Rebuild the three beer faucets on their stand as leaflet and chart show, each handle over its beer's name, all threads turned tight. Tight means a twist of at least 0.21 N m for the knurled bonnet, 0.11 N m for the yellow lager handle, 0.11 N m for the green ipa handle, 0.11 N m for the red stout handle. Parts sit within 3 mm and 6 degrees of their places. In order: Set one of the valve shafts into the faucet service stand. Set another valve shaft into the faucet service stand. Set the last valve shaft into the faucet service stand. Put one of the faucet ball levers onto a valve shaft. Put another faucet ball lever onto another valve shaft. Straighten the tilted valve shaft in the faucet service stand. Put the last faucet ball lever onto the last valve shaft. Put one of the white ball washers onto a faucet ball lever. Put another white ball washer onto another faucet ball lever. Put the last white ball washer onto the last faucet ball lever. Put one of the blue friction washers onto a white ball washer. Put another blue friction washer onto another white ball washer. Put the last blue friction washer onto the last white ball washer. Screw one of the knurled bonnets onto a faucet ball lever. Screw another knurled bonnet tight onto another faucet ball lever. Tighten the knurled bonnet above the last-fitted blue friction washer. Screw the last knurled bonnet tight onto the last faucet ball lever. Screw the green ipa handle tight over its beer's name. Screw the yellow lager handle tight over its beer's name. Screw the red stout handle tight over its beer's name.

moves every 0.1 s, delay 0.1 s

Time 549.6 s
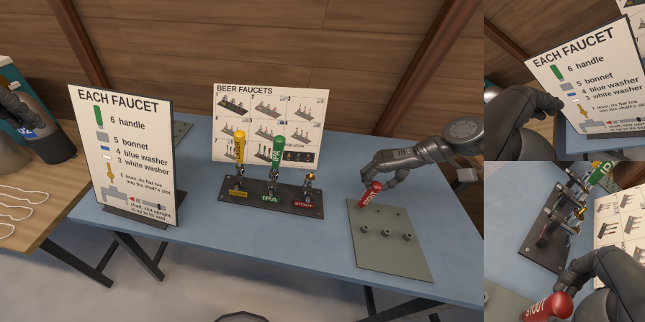C546 R597622343500600500405500531025t515526624i524565625m506566625r491541558l479541553e632557265 L419550303500600500517500401096t515512623i521394624m504394625r487393622l472396602e367552254 E491545

R488473504500493500500
R474474509500487501500
R463477511499483501500t503520494r500502499e490497531
R459479511499481501500e488496534
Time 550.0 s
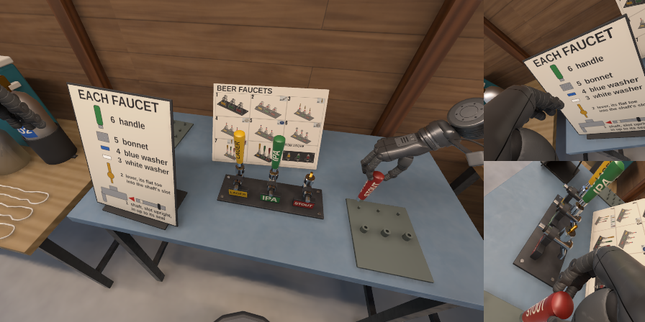C546 R592612345500600500402500522025t515526624i524565625m506566625r490542556l478542551e631556269 L419550303500600500517500401096t515512623i521394624m504394625r487393622l472396602e367552254 E491545

R461480508500480501500e486496532
R464480504500480501500e487497528
R468477502500480501500
R470476501500480500500
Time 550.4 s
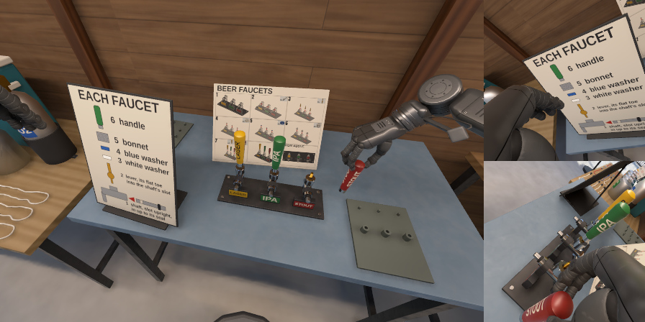C546 R577604348498600499400498495025t516526624i524565625m506566625r490543555l478542551e626555281 L419551303500600500517500401096t515512623i521394624m504394625r487393622l472396602e368552253 E491545

R472475501500481500500
R472473501500481500500
R473473501500480500500
R474473502501480499500
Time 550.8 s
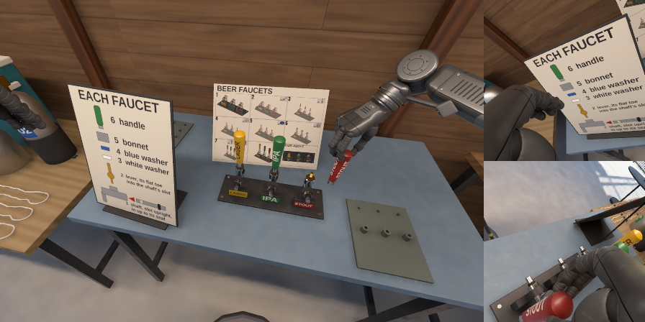C546 R566595349498600499405498468025t516526624i524565625m506566625r490543555l478542551e620553291 L419550303500600500517500401096t515512623i521394624m504394625r487393622l472396602e368552254 E491545

R475475504501480499500
R475478505500481499500
R477487505500483499500e474491524
R483501504500486499500e480495517
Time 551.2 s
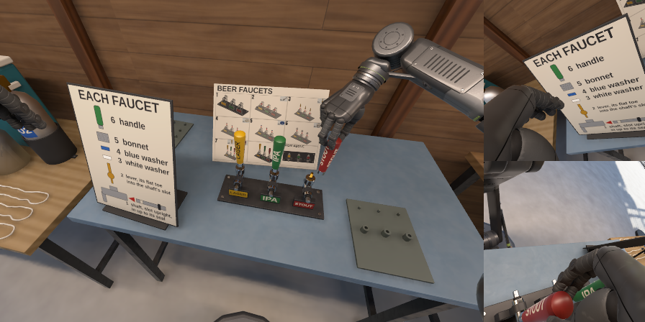C546 R556585350500600499417499444025t516526624i524565625m506566625r490543555l478542551e610549302 L419550303500600500517500401096t515512623i521394624m504394625r487393622l472396602e368552254 E491545

R491508502500491500500
R497506500500496500500
hold
hold
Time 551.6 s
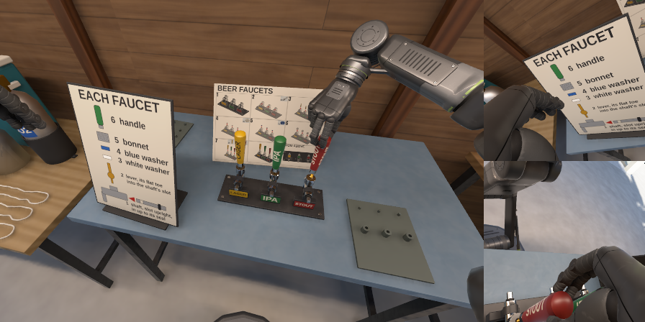C546 R551586352500600499426500433025t516526624i524565625m506566625r490543555l478542551e605548306 L419550303500600500517500401096t515512623i521394624m504394625r487393622l472396602e368552253 E491545

hold
hold
hold
hold
